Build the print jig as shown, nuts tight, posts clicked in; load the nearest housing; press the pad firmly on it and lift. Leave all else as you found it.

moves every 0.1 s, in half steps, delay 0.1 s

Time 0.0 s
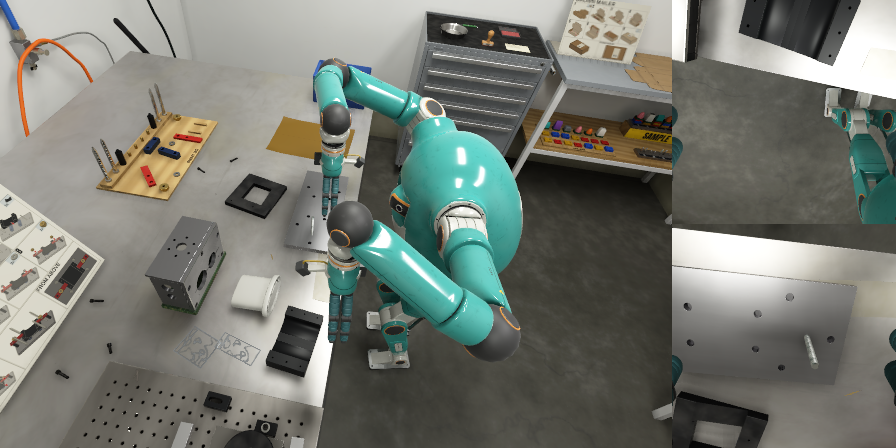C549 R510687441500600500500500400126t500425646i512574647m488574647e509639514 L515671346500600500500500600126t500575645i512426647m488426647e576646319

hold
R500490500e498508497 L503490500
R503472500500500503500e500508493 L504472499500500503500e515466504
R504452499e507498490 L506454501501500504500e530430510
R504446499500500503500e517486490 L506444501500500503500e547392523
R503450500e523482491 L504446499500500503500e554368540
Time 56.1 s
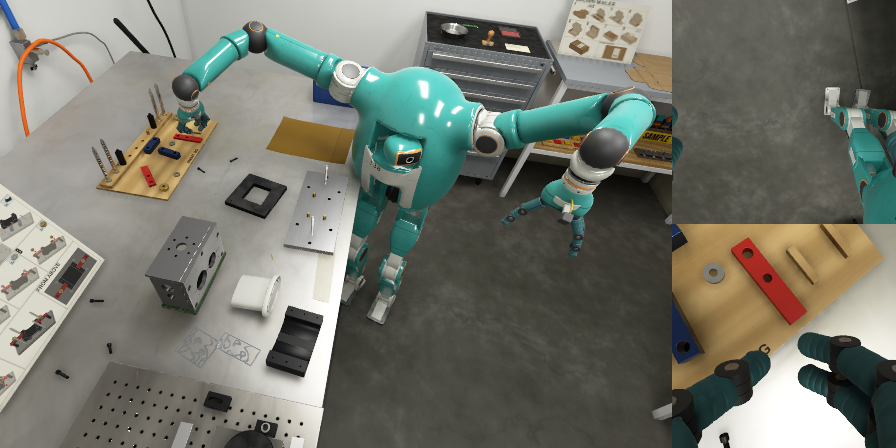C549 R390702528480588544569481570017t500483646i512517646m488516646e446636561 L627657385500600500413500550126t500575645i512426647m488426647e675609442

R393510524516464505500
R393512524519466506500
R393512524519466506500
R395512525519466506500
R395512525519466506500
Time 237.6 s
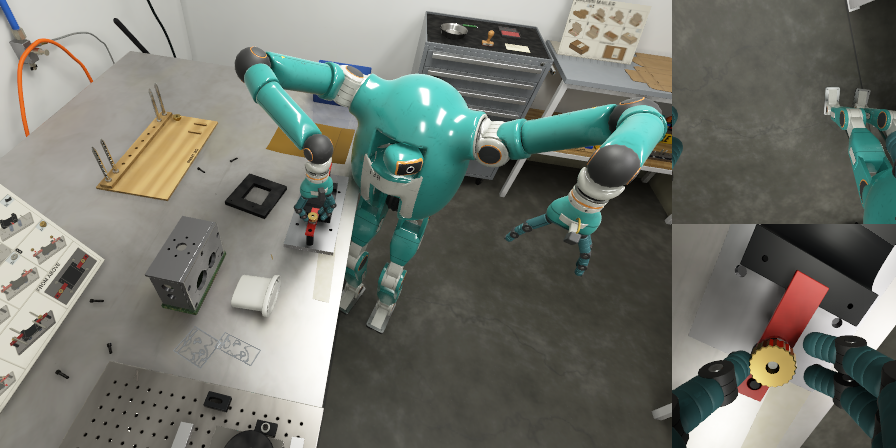C549 R501703434500600500592500538034t500470646i512521646m488521646e456624489 L625657373500600500414500550126t500575645i512426647m488426647e674608430

R511500532502490499500t500495498
R512500533502488499500m500509500
R517500530500488500500
R523500521499488498500t500503499
R527500510499488498500t500505500
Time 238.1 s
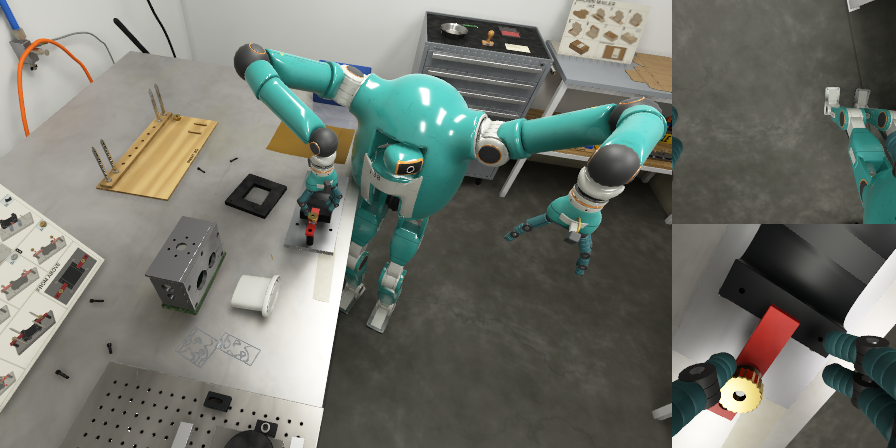C549 R504704441500600500589500546055t500461645i512533646m488533646e455623492 L625657373500600499414500550126t500575645i512426647m488426647e674608430

R529498496500486500500t500505500
R531498485500486500500t500506500
R529498471498486497500
R518498464499484498500
R502500466500484500500t500497501
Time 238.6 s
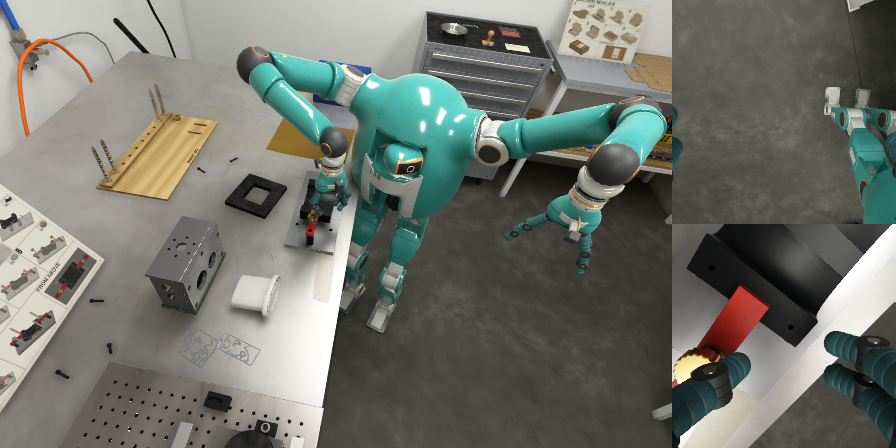C549 R511703440500600500583500555045t500471644i512533646m488533646e457623488 L625657373500600499414500550126t500575645i512426647m488426647e674608430

R490502470499486498500t500495501
R481502477499488498500t500493502
R472502486498488501500t500492502
R464500494498488501500t500490502
R462502506500490500500t500490501
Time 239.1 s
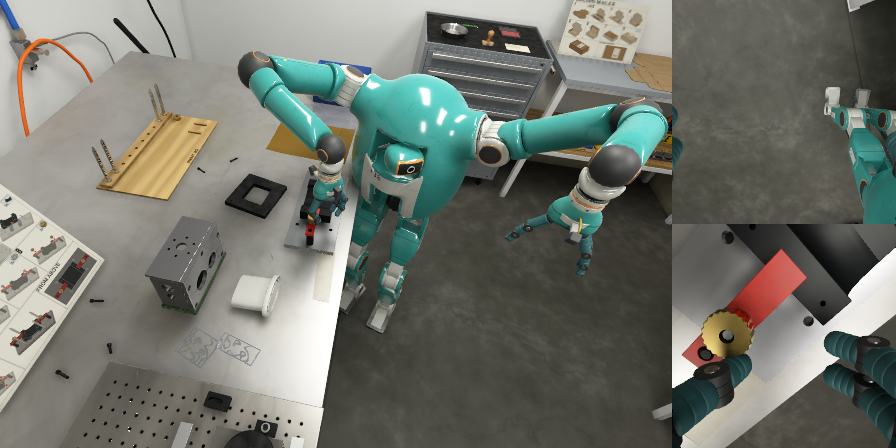C549 R508703434500600499576500565046t500470645i512533646m488533646e458625485 L626657373500600500414500550126t500575645i512426647m488426647e674608430

R463502520503490500500t500493501
R471500529500490500500
R483500530500490500500t500501500
R494500529500488500500t500503500
R505500526500488500500t500504499e496492518
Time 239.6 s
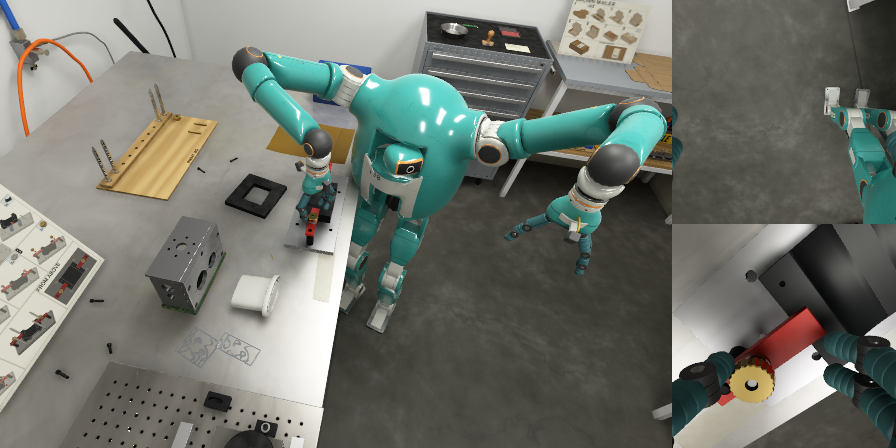C549 R500704440500600500569500573056t500460646i512533646m488533646e453626493 L625657373500600499414500551126t500575645i512426647m488426647e674608430

R512500523500488500500t500505499
R521500519500488500500t500507499
R528500511500488500500t500508499
R535498497500486500500t500508499
R534498482499486498500t500506499
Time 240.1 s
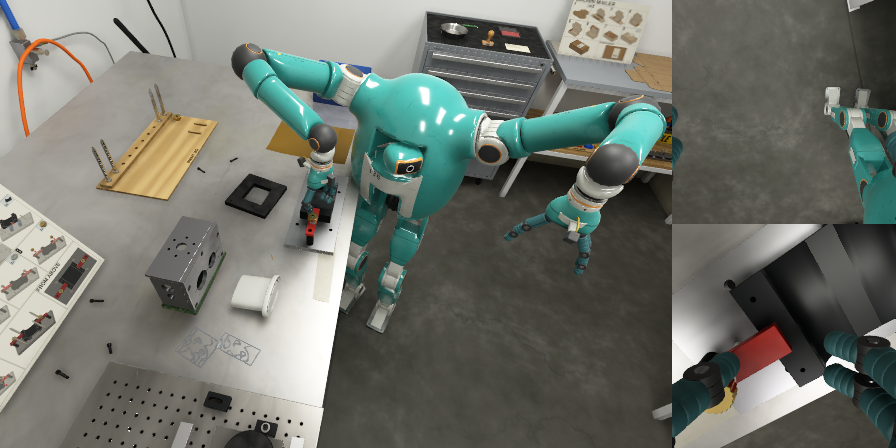C549 R504704445500600500562500579051t500465645i512533646m488533646e453625495 L625657373500600499414501551126t500575645i512426647m488426647e673608430

R527498473499486498500t500501500
R515500469500486500500t500497501
R499502471500488500500t500495501
R488502474500488500500t500494501
R479502478500488500500t500492501
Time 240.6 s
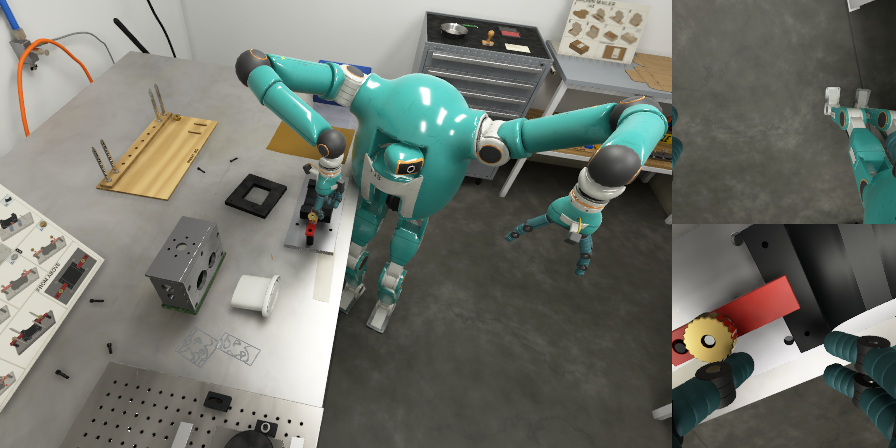C549 R509704439501600500551500586043t500473644i512533646m488533646e456626489 L625657373500600500414500550126t500575645i512426647m488426647e674608430

R470502483500490500500t500490502
R462502493500490500500t500490502
R456502505501490502500t500492501
R462502516500490500500
R472500523500490500500t500501500
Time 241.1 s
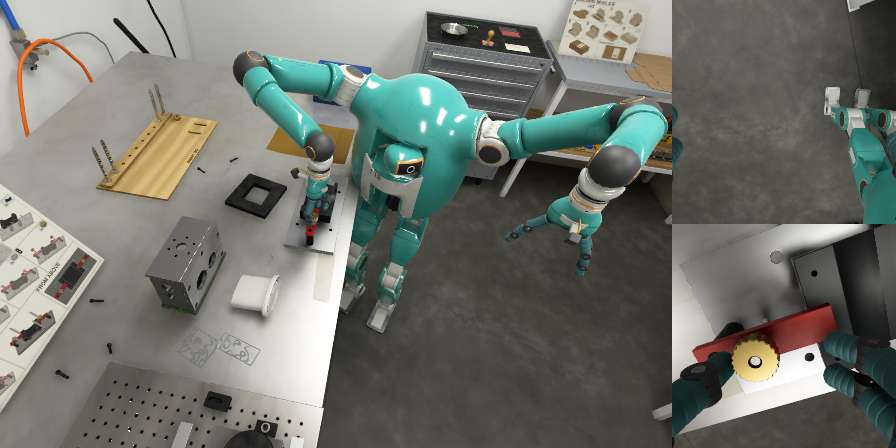C549 R501704437500600500541500591056t500460646i512533646m488533646e454628491 L625657373500600500414500550126t500575645i512426647m488426647e674608430

R483498527500490500500t500503500
R493500528500490500500t500504500
R503502528500488500500t500506499
R513500525500488500500t500507499e499490508
R524500519500488500500t500508499
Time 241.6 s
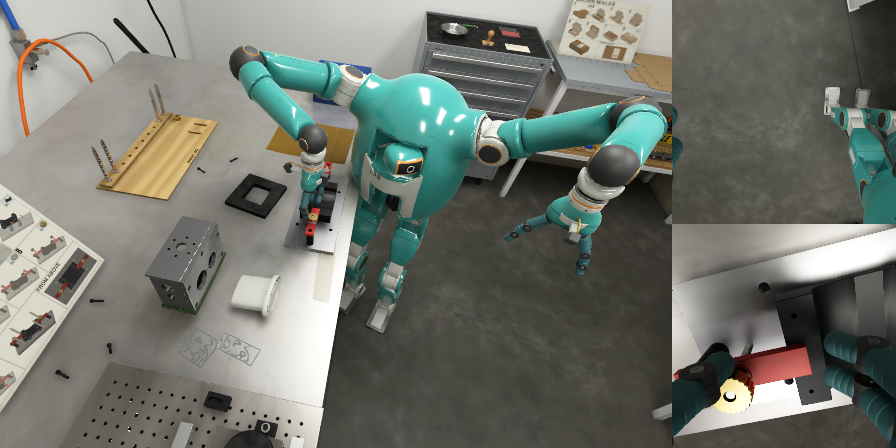C549 R497704444500600500532500595056t500460646i512533646m488533646e450628498 L625657373500600500414500551126t500575645i512426647m488426647e674608430

R533498508500486500500t500507499
R538498494499486498500t500505499
R533500484500486500500t500500501
R522502476500486500500t500497501
R511500472500486500500t500495501
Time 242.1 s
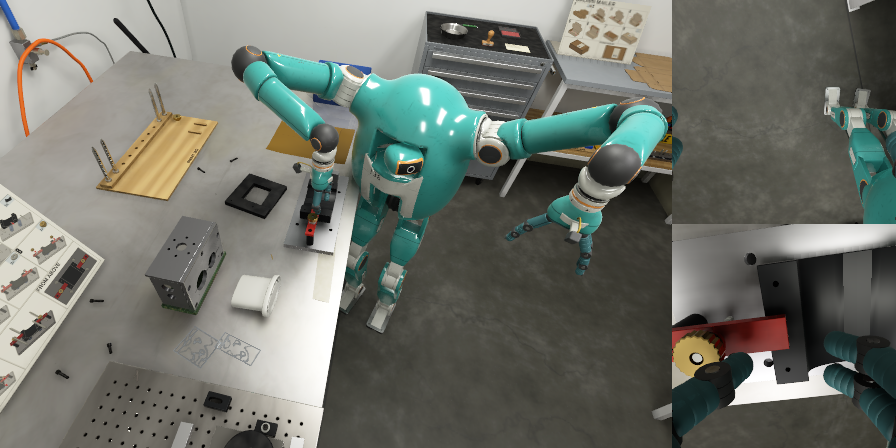C549 R505704445500600500521500598044t500472645i512533646m488533646e452626495 L625657373500600499414500550126t500575645i512426647m488426647e674608430

R500500470500488500500t500493501
R489500468499490498500t500491501
R475500473499490498500t500490501
R466502480500490500500t500490501
R458502491501490502500t500493501
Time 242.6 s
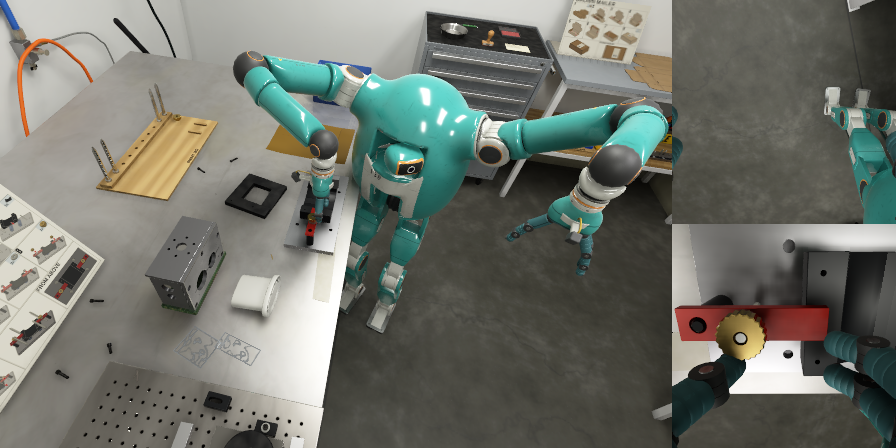C549 R504704438501600500509500600052t500464645i512533646m488533646e454628491 L626657373500600500414500550126t500575645i512426647m488426647e674608430

R460502502501490502500
R467500512500490500500t500501500
R475500516500490500500t500503500
R487500512t500505500
Rt500506499
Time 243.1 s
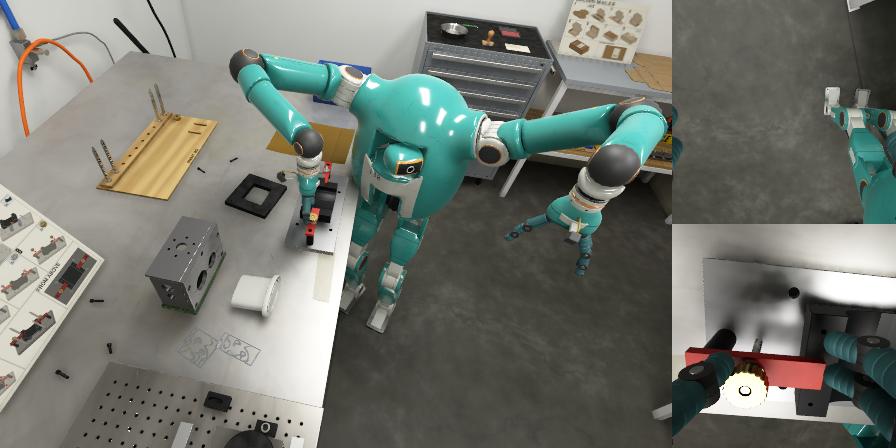C549 R494704440500600500500500600056t500460646i512533646m488533646e450629497 L625657373500600500414500550126t500575645i512426647m488426647e674608430

Rt500506499
Rt500506499
R502500503500498500500t500506499
R499500513500494500500
R501500524500490500500t500507499
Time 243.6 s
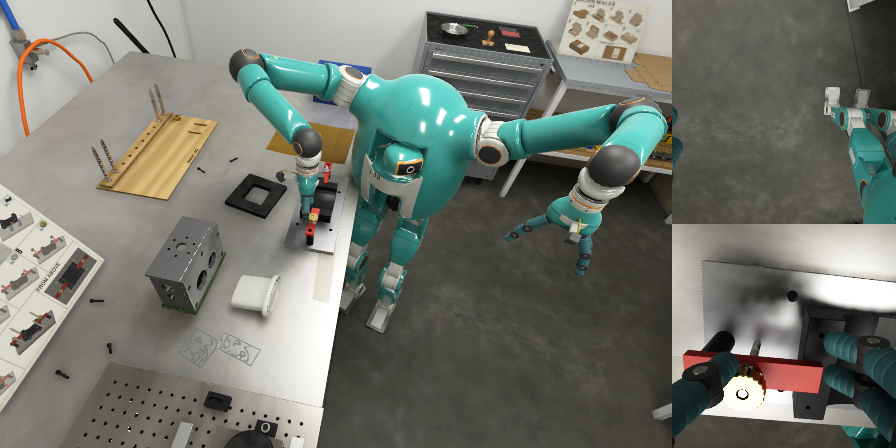C549 R494704440500600500499500600054t500462646i512533646m488533646e450630497 L625657373500600500414500550126t500575645i512426647m488426647e674608430

R507500530500488500500
R517500527500488500500
R527500517499486498500t500505500e504492499
R531500505499486498500t500501500
R531500495500486500500t500498501
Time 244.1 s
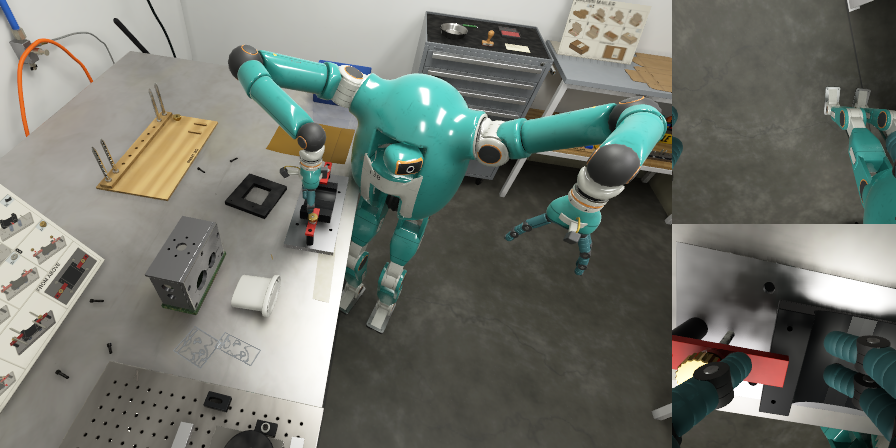C549 R497704446500600500489500599044t500472644i512533646m488533646e449629501 L625657373500600499414500550126t500575645i512426647m488426647e674608430

R525502487500488500500t500496501
R516500478500488500500t500494501
R510500473500488500500t500493501
R499500468500488500500t500491501
R487500465500490500500t500490501
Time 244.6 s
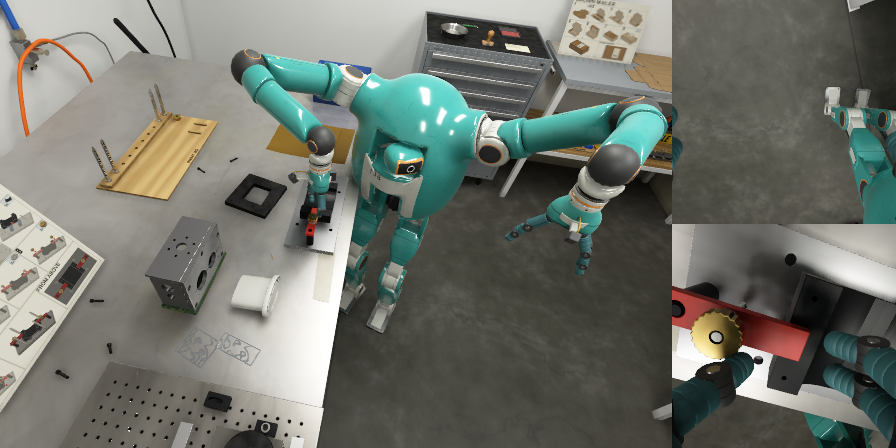C549 R502704442500600500477500597045t500471645i512533646m488533646e452629495 L625657373500600499414500550126t500575645i512426647m488426647e674608430

R473500470498490501500t500491501
R463500477498490501500t500494501
R462500488500490500500
R464500499500490500500t500501500
R470500510498490501500t500503500
